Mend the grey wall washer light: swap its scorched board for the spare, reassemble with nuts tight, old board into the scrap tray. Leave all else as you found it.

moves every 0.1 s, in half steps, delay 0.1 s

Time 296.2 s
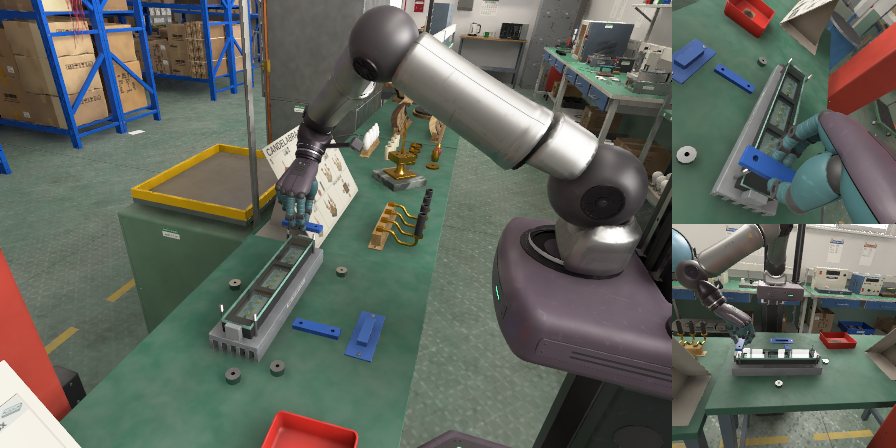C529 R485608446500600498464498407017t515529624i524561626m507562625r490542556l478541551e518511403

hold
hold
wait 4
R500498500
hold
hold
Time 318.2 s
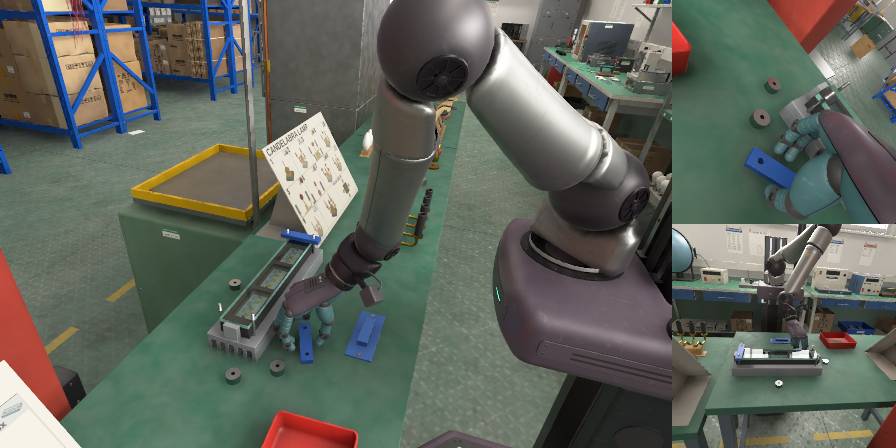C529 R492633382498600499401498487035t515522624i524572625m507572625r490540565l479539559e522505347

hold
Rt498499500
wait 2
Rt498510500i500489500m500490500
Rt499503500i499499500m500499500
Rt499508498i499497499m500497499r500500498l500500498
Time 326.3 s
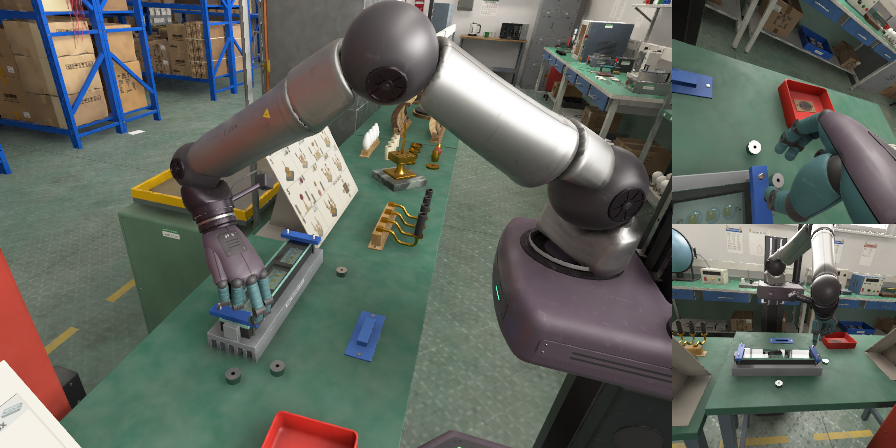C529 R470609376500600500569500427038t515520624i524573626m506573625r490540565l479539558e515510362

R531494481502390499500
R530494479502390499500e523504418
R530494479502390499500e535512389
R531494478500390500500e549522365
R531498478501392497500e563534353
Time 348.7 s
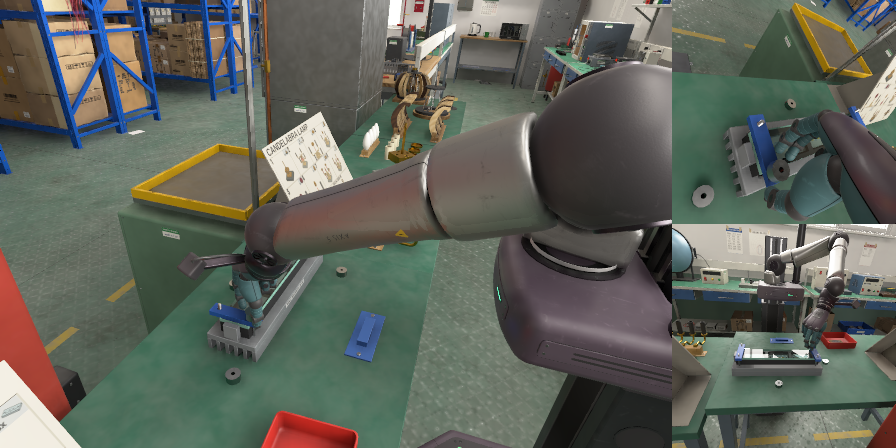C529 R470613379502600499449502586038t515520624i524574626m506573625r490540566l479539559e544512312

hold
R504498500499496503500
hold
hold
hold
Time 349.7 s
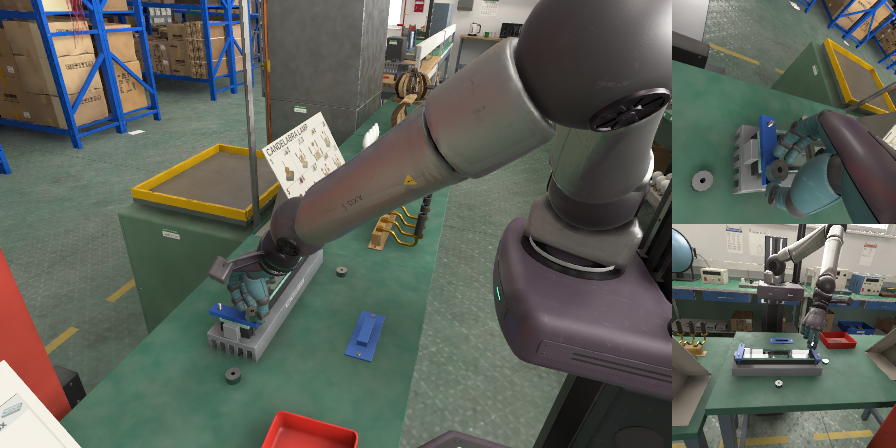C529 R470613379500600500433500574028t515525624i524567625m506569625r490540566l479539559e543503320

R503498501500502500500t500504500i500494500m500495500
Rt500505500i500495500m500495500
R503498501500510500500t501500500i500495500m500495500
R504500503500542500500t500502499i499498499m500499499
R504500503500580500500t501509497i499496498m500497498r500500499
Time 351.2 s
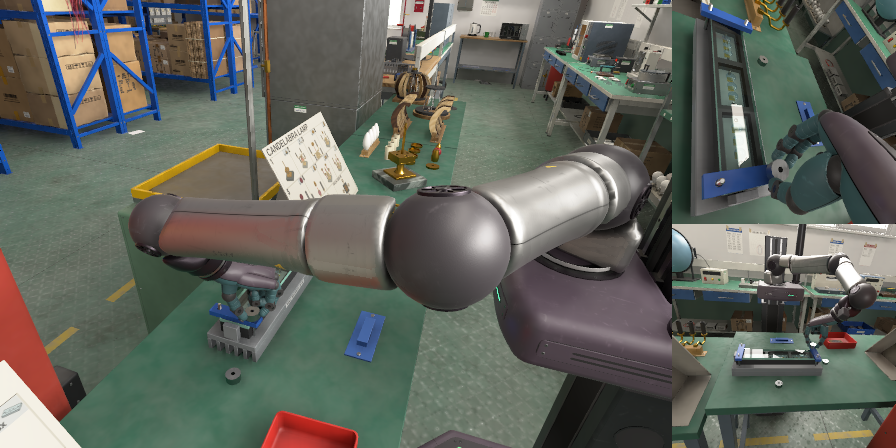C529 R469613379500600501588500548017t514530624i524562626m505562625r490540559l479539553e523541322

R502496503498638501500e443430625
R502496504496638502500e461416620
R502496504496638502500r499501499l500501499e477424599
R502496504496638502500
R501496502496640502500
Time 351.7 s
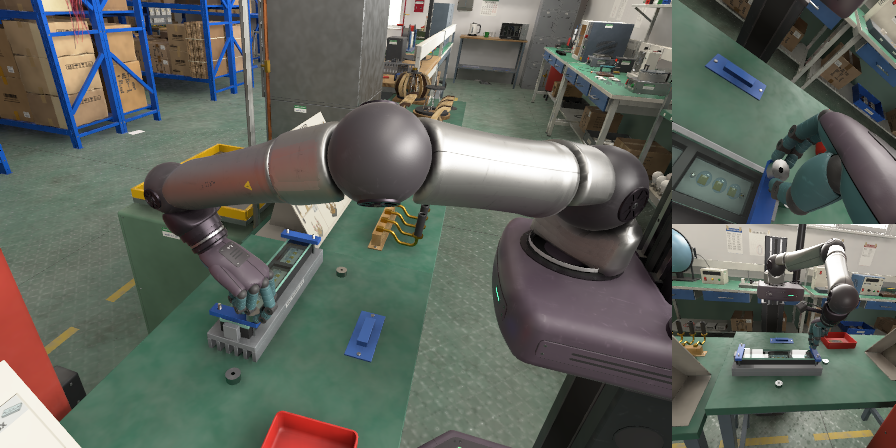C529 R470613379500600502588500452017t513530624i524561625m505562625r490541557l479541551e512529345

R501496502496640502500t504516495r500502499l500501500
R501496502498640501500
R501496502499640503500
R501496502499640503500
R502496503499638503500e542444461
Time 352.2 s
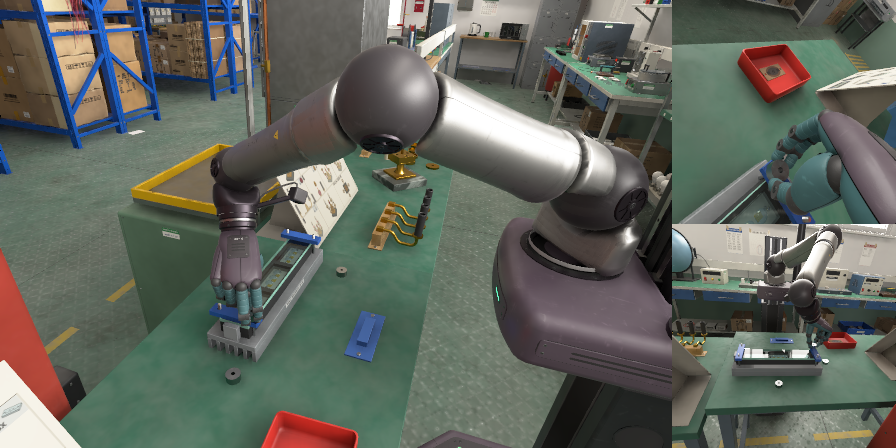C529 R470613379501600500505500400017t514530624i524561626m505562625r490543556l478542551e514517350

R502498503499638503500
R502498503501638502500
R502496503501640502500e566456425
R504496503501640502500
R504498503501640502500e577470416
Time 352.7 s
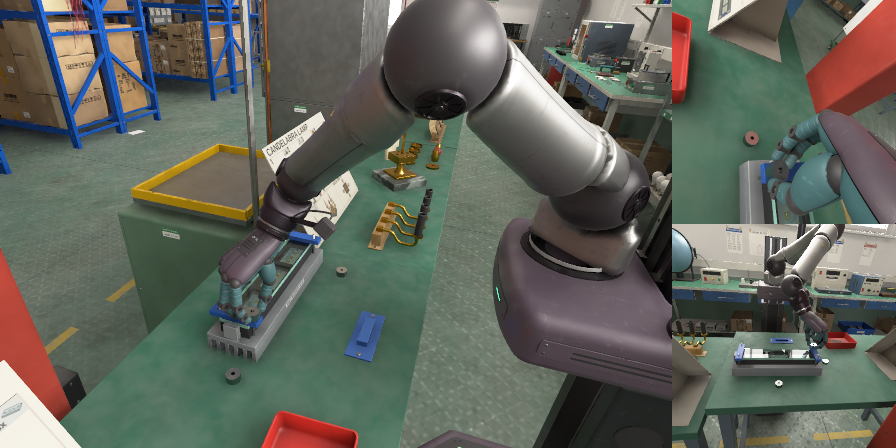C529 R469613379501600499418500443017t514529624i523561625m505561624r490543556l478542551e525506339

R504498503501634502500
R504496503501598502500e557476455
R504496503503554501500
hold
hold
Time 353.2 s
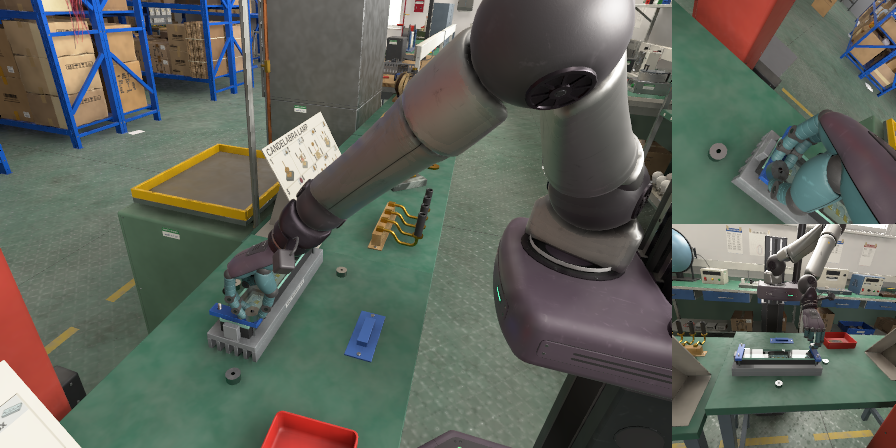C529 R469613379500600499402500522017t514529624i523561625m505561624r490543556l478542551e537501327

hold
Rt503517495m500495498
hold
hold
R504496503
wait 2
Rt501509498i499495498m500497499
R504494503t500501500i500499500m500499500
Rt500498500i500502500m500502500
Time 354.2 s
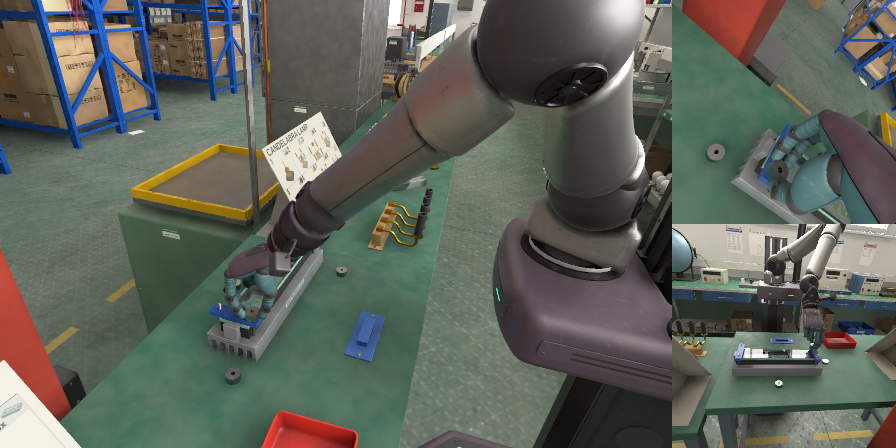C529 R470613379500600500403500524017t514529624i524562626m505562625r490543556l478542551e538501327

R504494503500492500500t500496500i500504500m500504500
R503496501500458500500t500491500i500511500m500510500r500499502l500499501
R503498501500418500500i499512499m500510500r500498504l500498504e456522529
R501498502500392500500t501495500i500507499r500497505l501497504
R502498503498382501500i500502500m501502500r500499506l501499505e432528563
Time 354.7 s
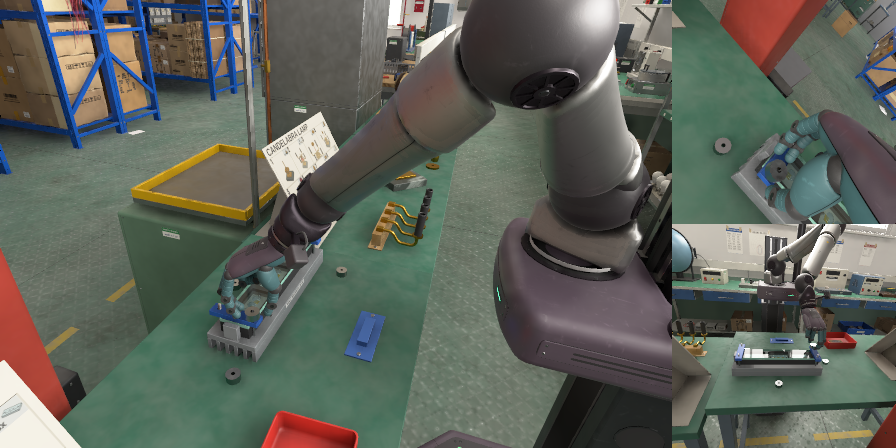C529 R470612379500600500400500495037t514521624i523573625m505572625r490542558l478540553e535501329

R504498503498382501500i500499500
R505498502497382499500m501500500r500500504l500500503
R504498500497382499500i500499500e444538563
R504498503497380499500r500500502l500500502
R504498503497380499500r500500502
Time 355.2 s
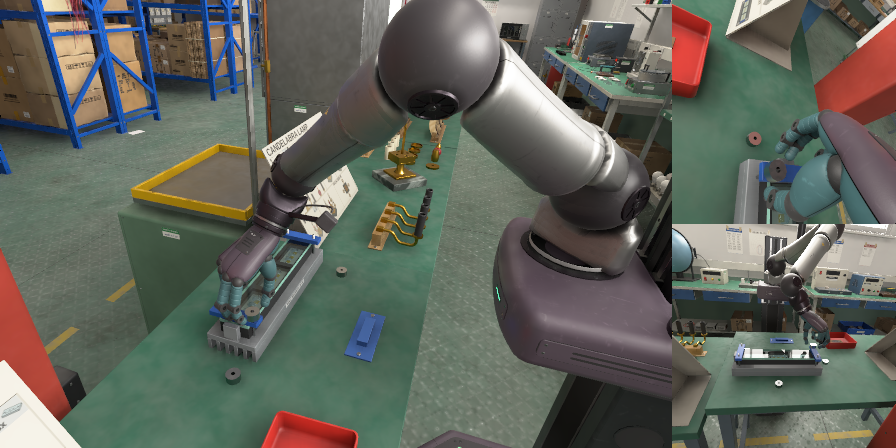C529 R470612379500600501439501421038t515520624i523573625m507573625r490540565l478539558e522508342

R504498503499378498500l501500501
R504498503499376498500
R503500501499372498500e469558517
R503500501499370498500
R503500501499368498500
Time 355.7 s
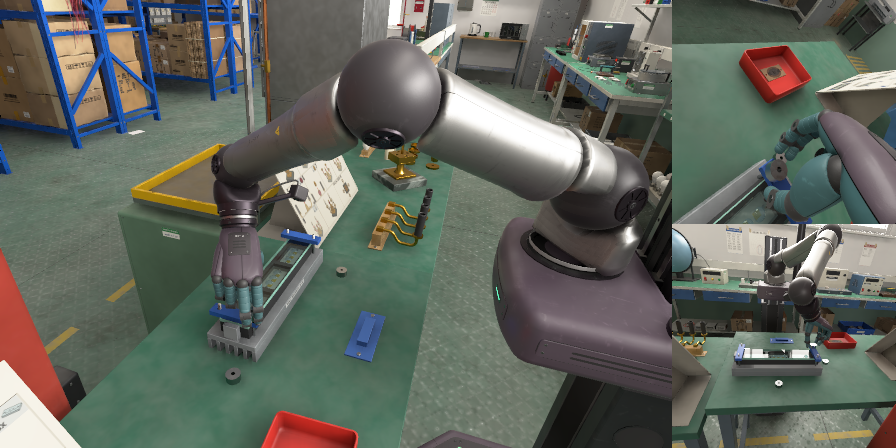C529 R470612379500600501526501403038t515520624i524573625m507573625r490540566l479539559e514517350

R503498501499368498500
R503498501500368500500
R501498502500370500500
R500498500500370500500
R502498499502368499500
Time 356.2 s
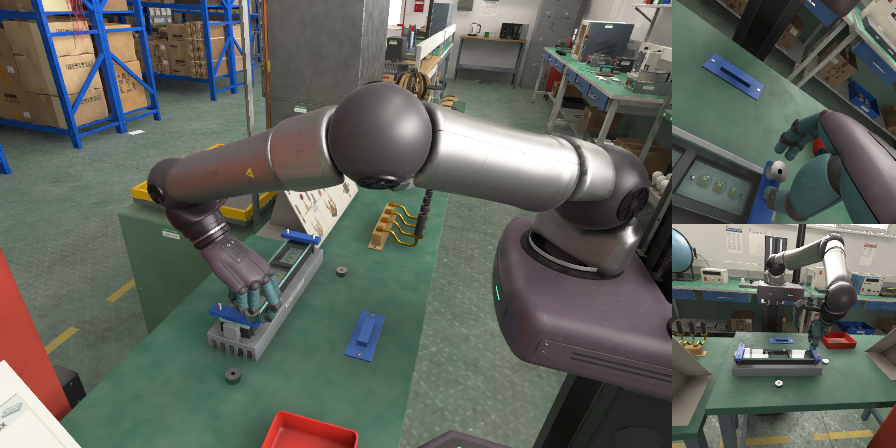C529 R470612379500600500595500467038t515520624i524573625m507573625r490540566l479539559e512526346

R502498499502368499500
R502500499502368499500e557504400
R503500501502368499500e572520382
R503498501502368499500e587536372
R503496501501368502500e598538375
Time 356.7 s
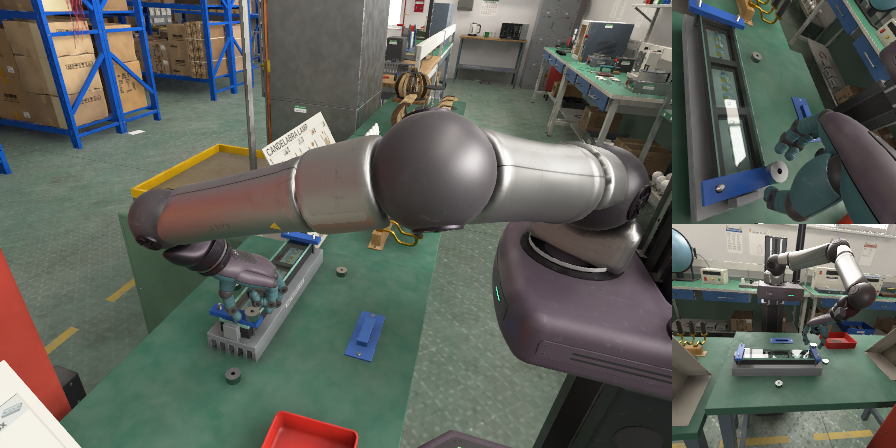C529 R470613379500600500580500560038t515520624i524573625m507573625r490540566l479539559e522528327

R503496501501368502500e601518394
R501496502501368502500
R503498501501368502500e584464445
R503498501502368503500
R504498503502372503500
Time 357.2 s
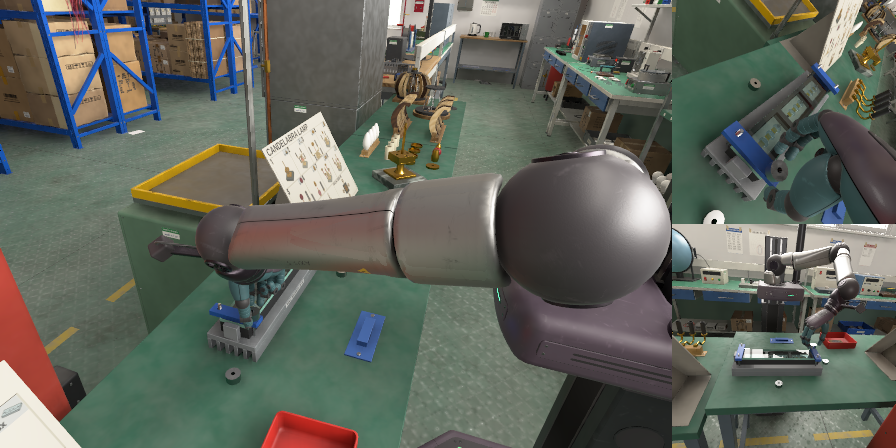C529 R470613379501600498495502600038t515520624i524573625m507573625r490540566l479539559e540528308

R505498504502378503500
R505496504500410504500
R503496501501450506500
hold
R503498498
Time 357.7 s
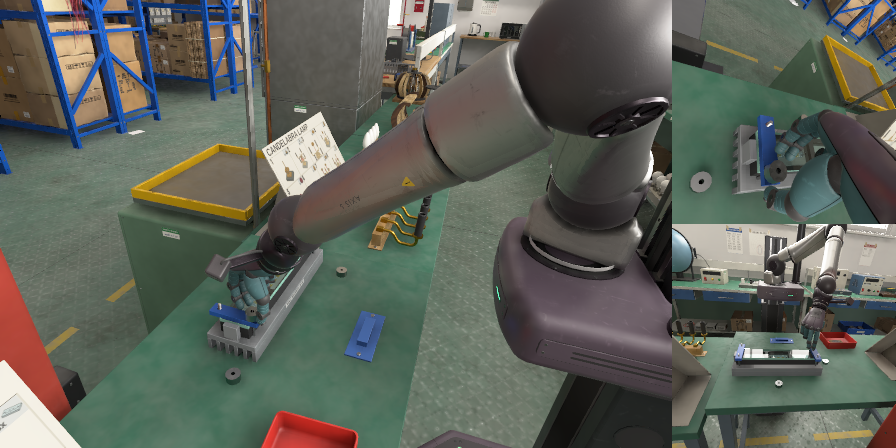C529 R470613379500600500433500575038t515520624i524573625m507573625r490540566l479539559e543504319

hold
hold
Rt500505500i500495500m500495500
R504498503500502500500
Ri500495500m500495500
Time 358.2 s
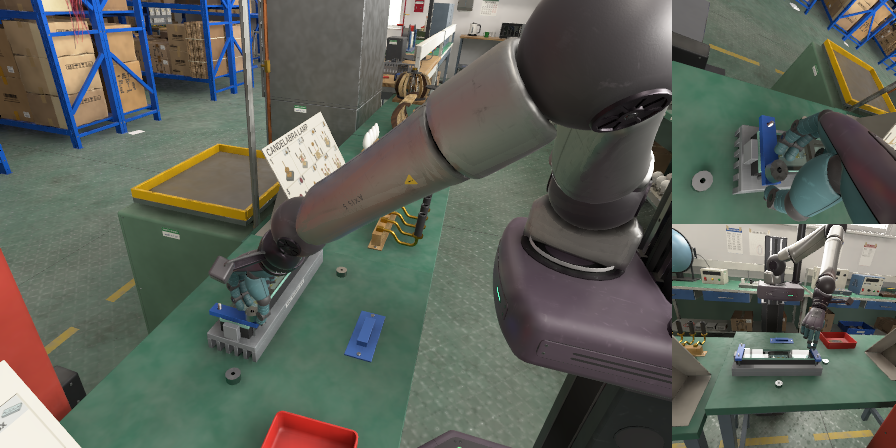C529 R470613379500600500433500574034t515522624i524571625m507571625r490540566l479539559e543503320

R503498501500502500500t500504500i500495500m500495500
Rt500504500i500495500m500495500
R501500502500502500500t500504500i500495500m500495500
Rt500504500i500495500m500495500
R503500501500508500500t500501500i500499500m500495500
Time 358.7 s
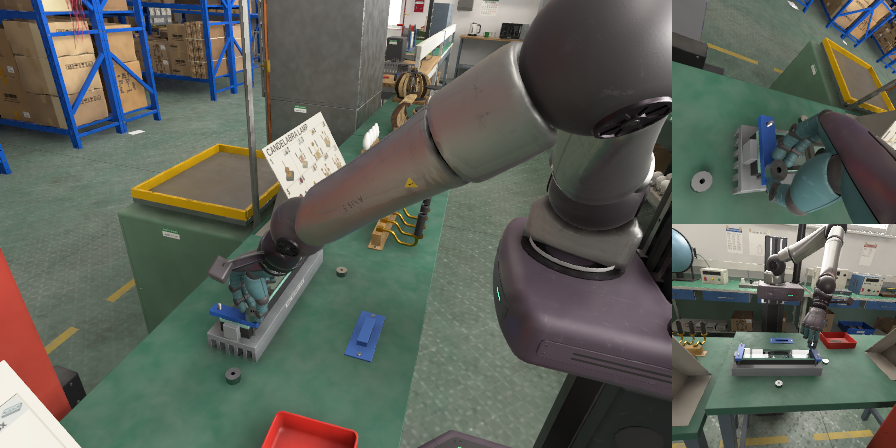C529 R470613379500600500434500575021t515528624i524564626m507563625r490540566l479539559e543503319

R504500503497540499500i500498500m500499500
R503500501498578501500t501508498i499496498m499497498r500500499
R502500499500608500500t501515496i499492498m499495497r500500497l500500497
R501498497503626501500t502518495i499491497m499493497
R500496500502634499500r500500497
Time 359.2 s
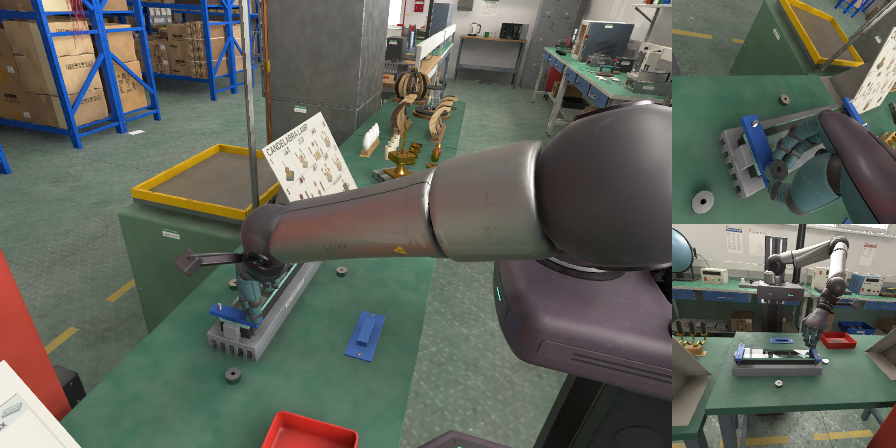C529 R470613379500600499474501596018t513529624i524562625m506561625r490540564l479539558e545521307

R501496502502638499500t505517495i498490497m500492497r500500497l501501498
R502498503502638499500r500500497l501501498
R502498503502638499500r500500497l501501498
R502498503500638500500r500500497l500500498
R502496503497638499500
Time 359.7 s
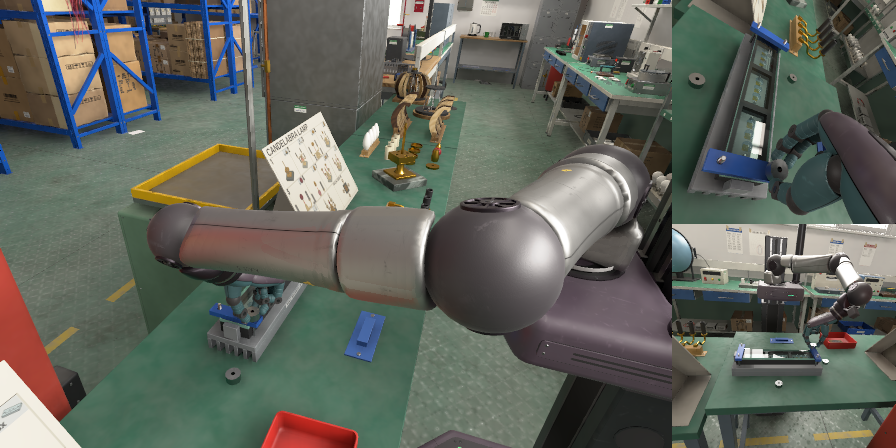C529 R470613379499600501567500574017t513530624i524562626m506561625r490540560l479540554e531540313

R503496505497638499500t505516495r500501497l500500498
R503498505497638499500e428456622
R503498505497640499500e441428629
R501496506498640501500t506518495r499501499l500501499e456412627
R500496504498640501500
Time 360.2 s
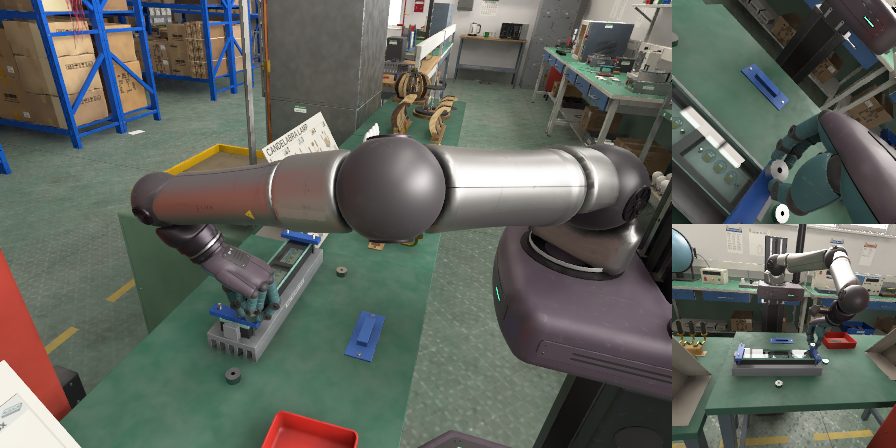C529 R470613379500600501598500482017t513529624i524561625m506560625r491541557l479540552e515535336

R502496504498638501500
R503496505498638501500r500501499l500501499
R503496505498640501500
R503496505498640501500
R505496504498640501500
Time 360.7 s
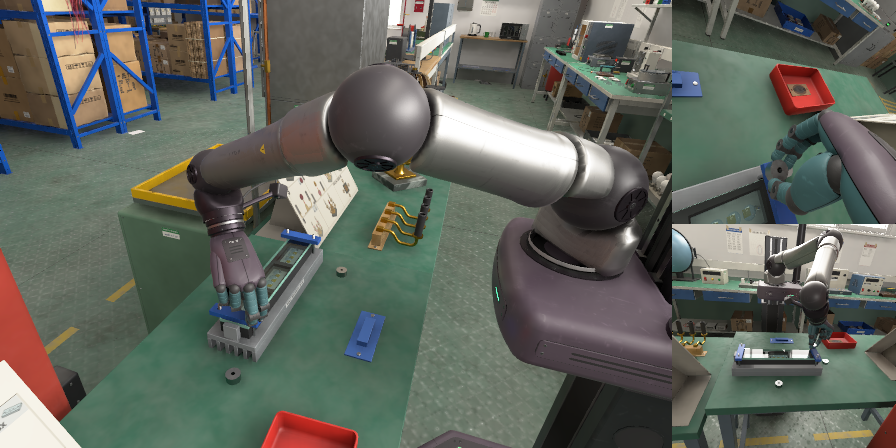C529 R469613378501600501537501407017t514529624i524561626m506561625r490542556l478542551e512523349

R505496504498640501500
R505498504499640503500
R505498504501640502500e548446451
R504496503500640500500
R505496502500640500500e564458426
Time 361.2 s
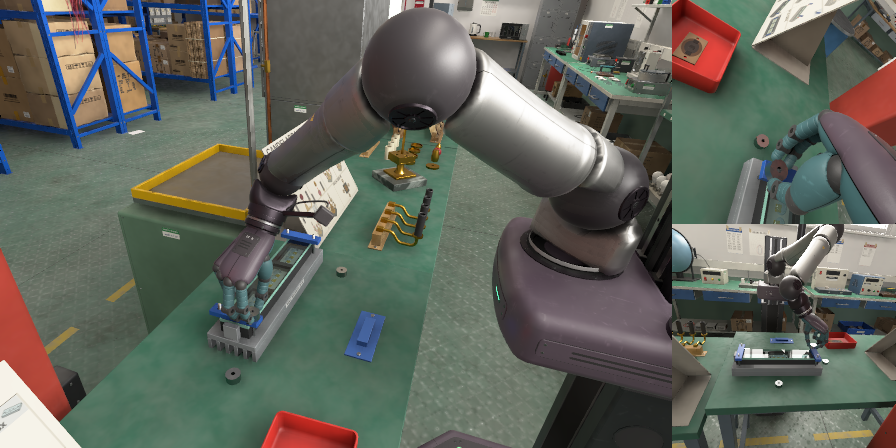C529 R469613379501600500440500420017t515529624i524561626m506560625r490542556l478542551e519511345

R505498502501638502500
R505498502501638502500e579470415
R505498502501636502500
R505496502501604502500
R504496500501560502500e537484475
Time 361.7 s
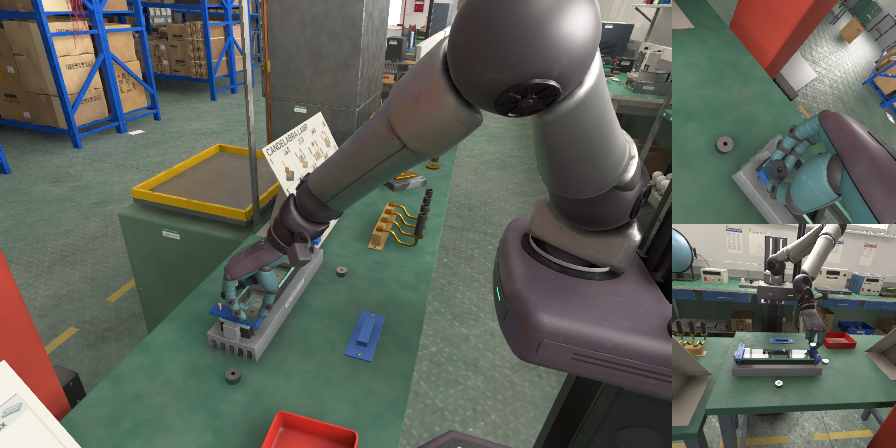C529 R469613379500600499400500507017t515529624i524561626m506560625r490542556l478542551e533503329

hold
hold
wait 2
Rt503511497i499494498m500496498
R503496501500498500500t501502500i500499500m500499500
Rt500498500i500502500m500502500
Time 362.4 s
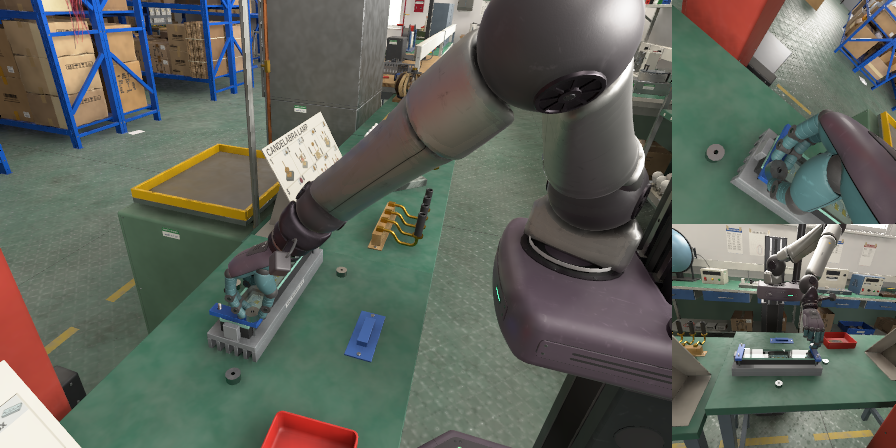C529 R470613379500600499403500524017t515529624i524562626m506560625r490542556l478542551e538502326

R503494501500492500500t500496500i500504500m500504500
R503496501500458500500t500493500i500509500m500509500r500499501l500499501
R504496503500420500500t500491500i500510500m500512500r500497503
R505498504500392500500t500495500m500509500r500498506l501498505e439526550
R505498504500382500500m500504500l500499503
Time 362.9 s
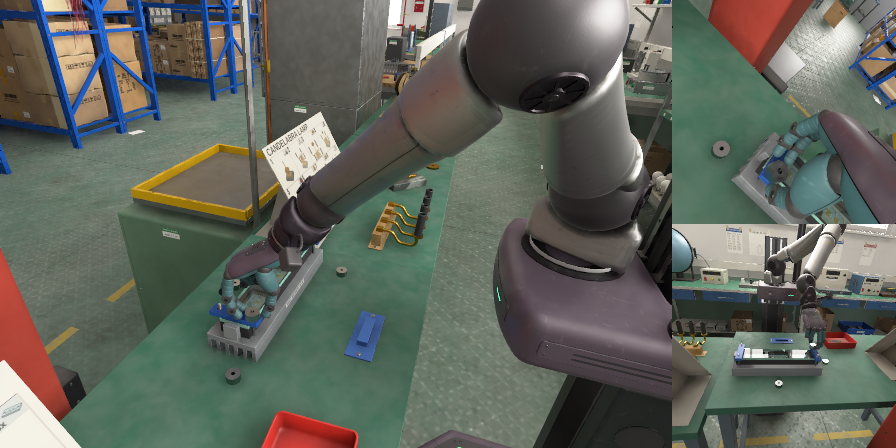C529 R469613378500600500400500503033t515522625i524570626m506570625r490541557l478541551e535502328

R504498503500380500500l501498506
R504498503498380501500m500499500r500500502e438534569
R505498504498380501500r500500502l501499504
R505498504497380499500r500500502
R505498504499380498500r500500502
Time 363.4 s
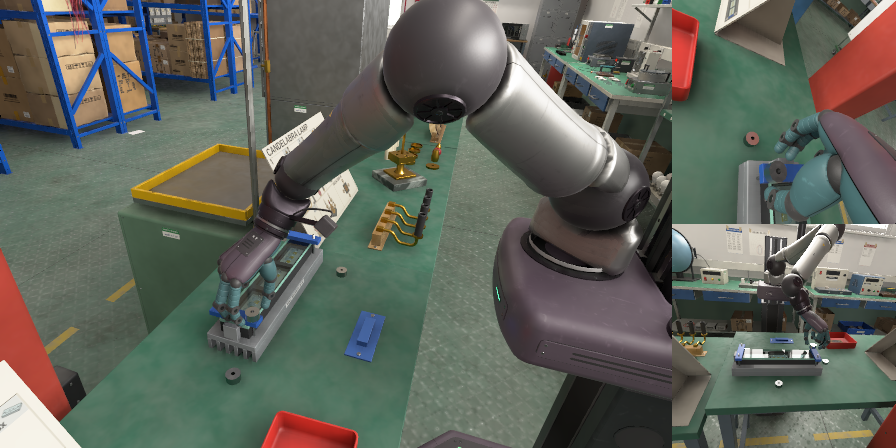C529 R469613379500600501433501426038t515520624i524573626m506573625r490540563l479539558e522509341

R505498504499378498500r500500502l500500501e459550541
R504498503499374498500r500500502
R504498503499372498500
R502500503499370498500
R502500503499370498500
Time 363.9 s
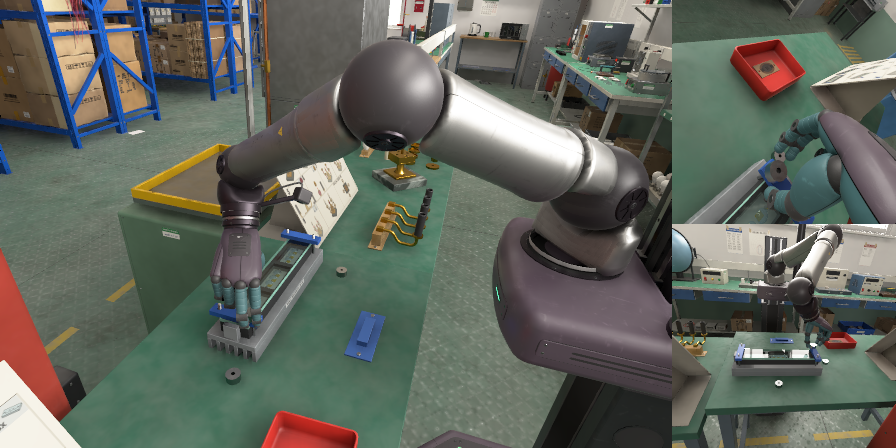C529 R470612379500600501518501402038t515520624i524573626m506573625r490540566l479539560e514518350

R501498502499370498500
R503498501500370500500
R503498501500370500500
R502498499500370500500
R502498499500368500500e530516422
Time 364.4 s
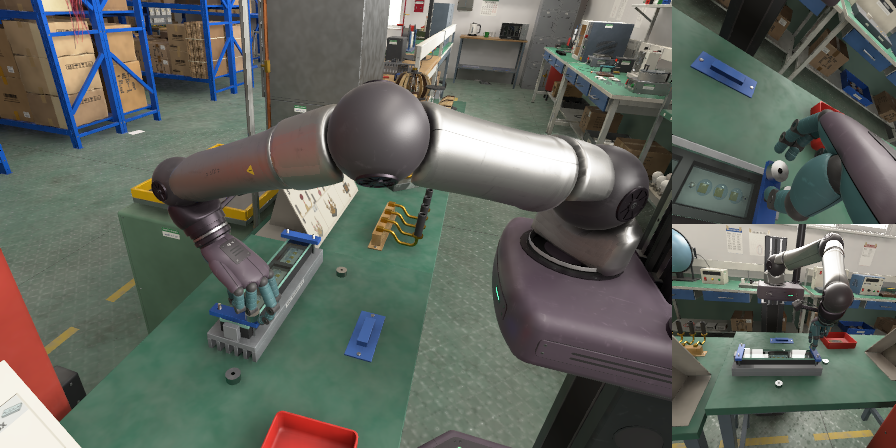C529 R470613379500600500591501459038t515520624i524573626m506573625r490540566l479539560e512527346

R502498499502368499500
R503498501502368499500e556508398
R503498501502368499500e570524383
R503498501502368499500e588536374
R503498501501368502500e595526383
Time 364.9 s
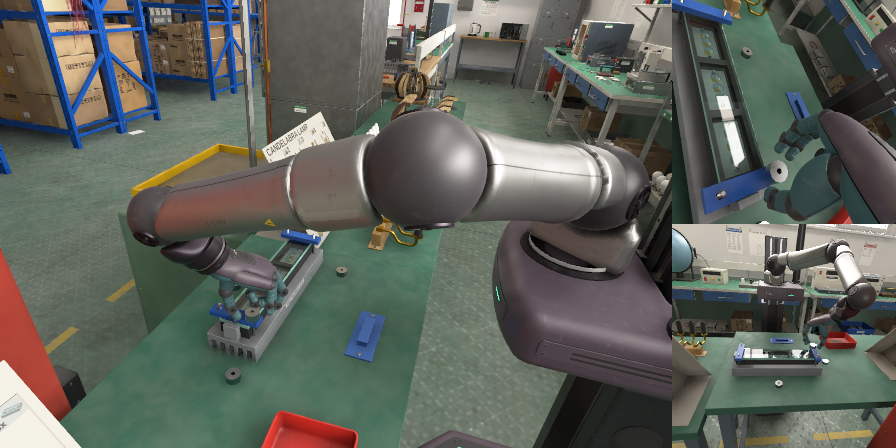C529 R470613379500600499585500552038t515520624i524573626m506573625r490540566l479539560e522529327

R503496501501368502500e598512400
R502496503501368502500
R502498503502368503500
R502498503502368503500
R504500503502370503500
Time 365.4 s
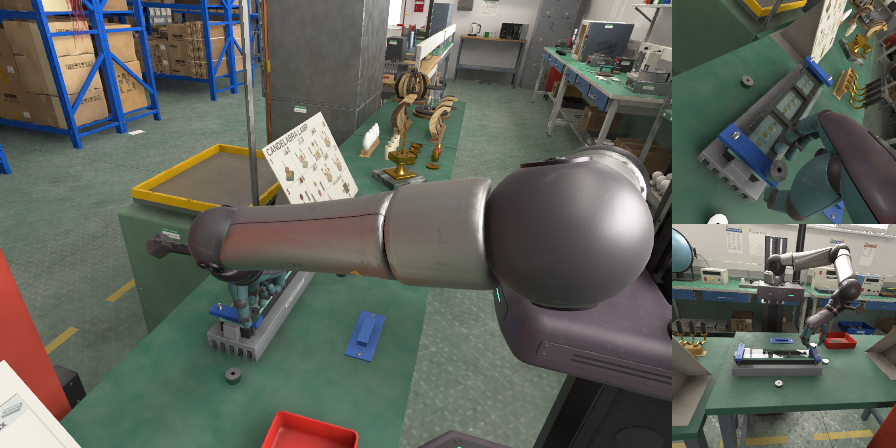C529 R469613379501600499504501600038t515520624i524573626m506573625r490540566l479539560e540528308

R505498502502376503500
R504496500502412503500
hold
R503496498500484504500
hold
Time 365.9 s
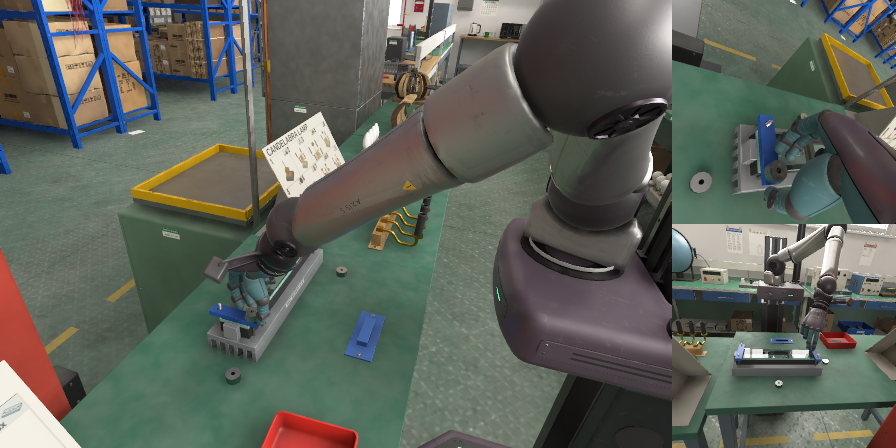C529 R470613379501600500435501576038t515520624i524573626m506573625r490540566l479539560e543503320

hold
hold
Rt500505500i500494500m500495500
R502500504500502500500
Rt500505500i500493500m500495500
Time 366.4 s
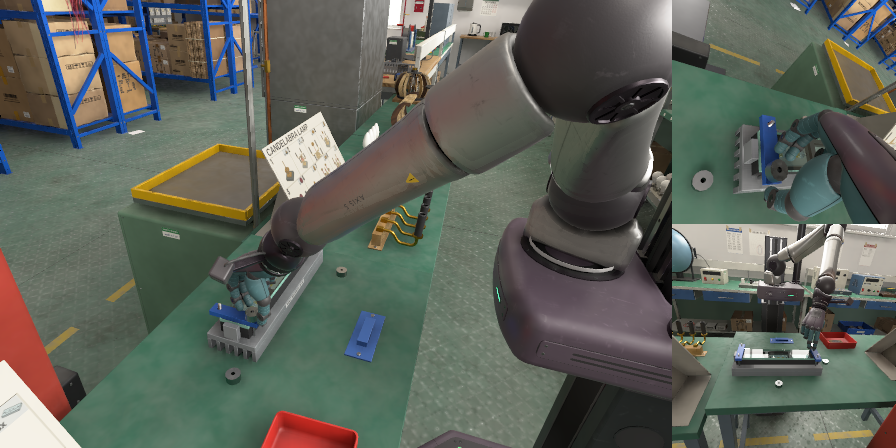C529 R470613379500600500433500574037t515521624i524573626m506572625r490540566l479539560e543502321

R501500502500502500500t500505500i500493500m500495500
Rt500504500i500493500m500495500
R503498501500502500500t500504500i500493500m500495500
Rt500505500i500493500m500495500
R503498501500510500500t501500500i499498499m500495500
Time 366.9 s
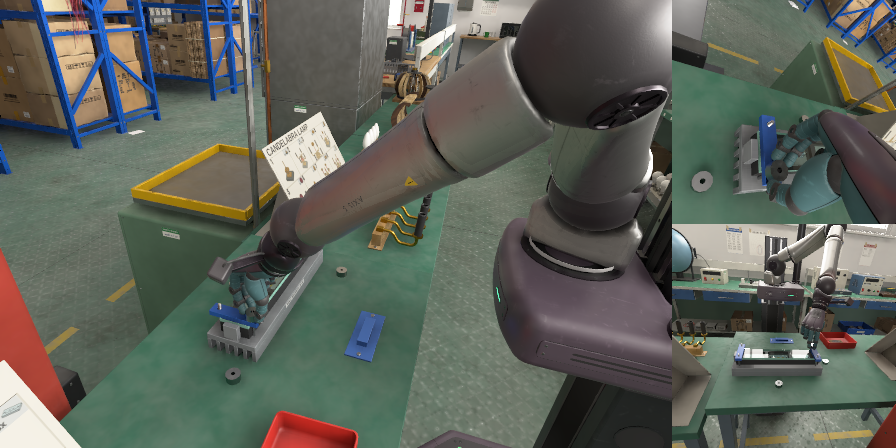C529 R470613379500600500434500575021t515527625i524562626m506564625r490540566l479539560e543503320

R504500503500544500500m500495500
R503500501500584500500t501506498i499494498m500499499
R502498499500614500500t501512497i499492498m500498498r500500498l500501498
R501498497501628502500t501516496i499490498m500497498r500500497l501500497
R502498499501634502500t502514497m500495498
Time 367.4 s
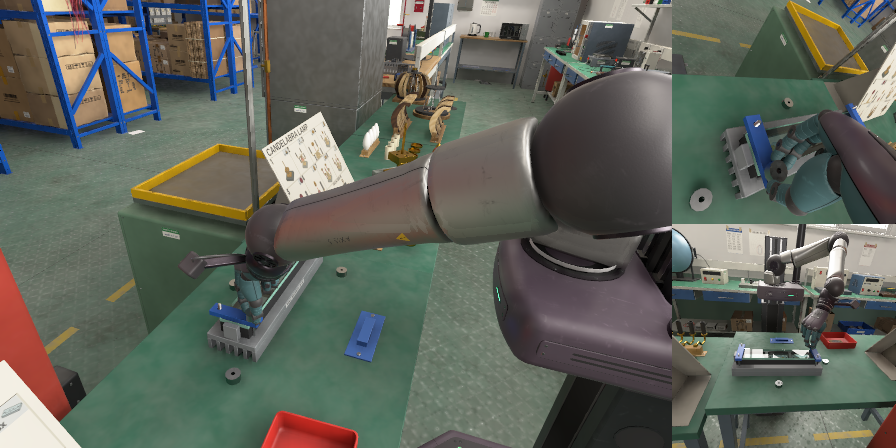C529 R470613379500600499468501595018t514528624i525561626m506561625r490540566l479539559e545520308

R503498501500636500500t504513497r500500497l501500497
R501498502499638498500m500494497r500500497
R501498502499638498500t505512497l500500498
R502498503499636498500r500500497l500500498
R502498503499636498500
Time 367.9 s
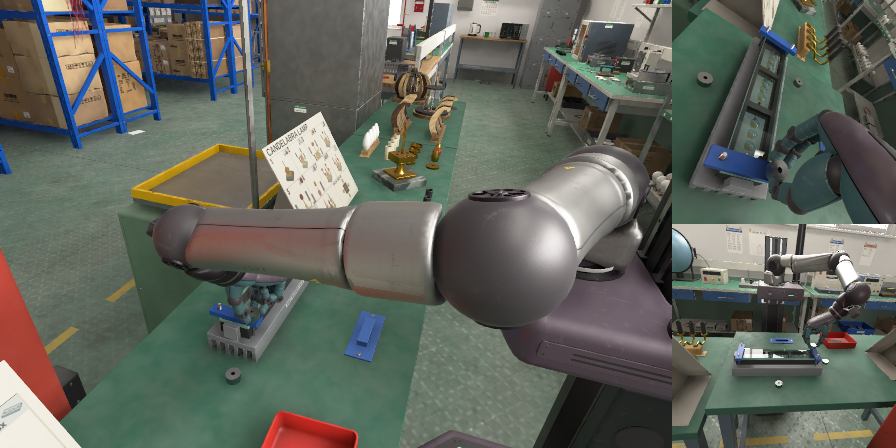C529 R470613379499600500562500578017t513529624i525560626m506562625r490540561l479539555e530538314

R500498504497636499500r500501497l500501498
R500498504497636499500e432462620
R501498506498636501500e445432624
R500496504498638501500t505513497i497491497r500501498l500501498e462426613
R500496504496638502500
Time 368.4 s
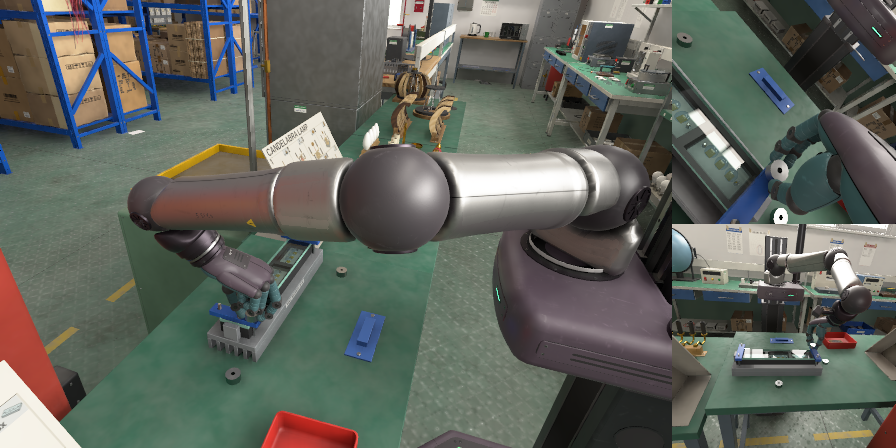C529 R470613379500600502600500491017t513529624i525560626m506561625r490541558l479540553e514535336

R500496504496638502500
R501496506498638501500t506513497r499501499l500501499
R501496506499638503500
R503496505499638503500
R503496505499638503500
